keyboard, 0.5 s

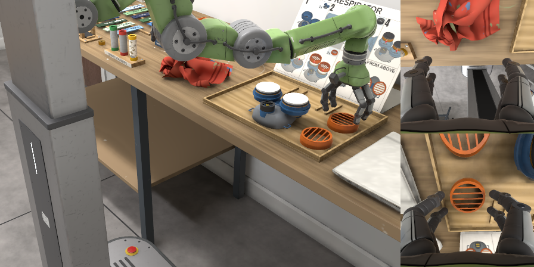R 403 662 1247, 0 100 0, -67 0 75, 83, tips 19 -50 147, 18 49 147, -18 49 146, -18 -49 146. L -89 569 1525, 0 100 0, 61 0 -79, 126, tips 18 74 147, 18 -74 147, -18 -74 147, -18 74 147. Base. Camera 716, 0 51 86, 100 0 0

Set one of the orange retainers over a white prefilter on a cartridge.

R> f18 w2
